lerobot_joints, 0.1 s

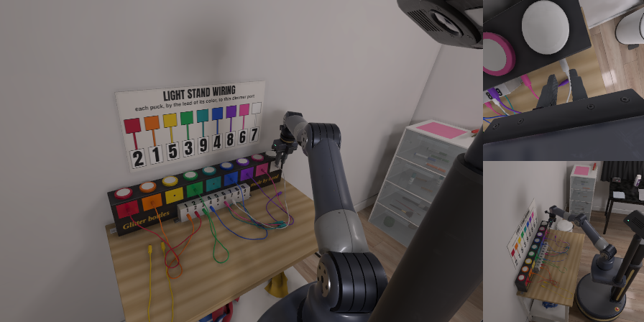R joints 30 67 28 5 75 -26, 668 -335 151, 19 -1 -98, -9 -100 -1, 23. Torso joints 445. Base. Camera -84 386 712, 73 -49 -49, -53 -85 5
{"j1.pos": 30.5, "j2.pos": 66.8, "j3.pos": 28.4, "j4.pos": 5.2, "j5.pos": 74.9, "j6.pos": -26.2, "grip.pos": 21, "t1.pos": 445.2, "forward.pos": 0.0, "left.pos": 0.0, "turn_left.pos": 0.0}

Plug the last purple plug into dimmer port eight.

{"j1.pos": 29.2, "j2.pos": 60.0, "j3.pos": 39.6, "j4.pos": 1.5, "j5.pos": 69.3, "j6.pos": -5.9, "grip.pos": 21, "t1.pos": 445.2, "forward.pos": 0.1, "left.pos": 0.0, "turn_left.pos": 0.0}
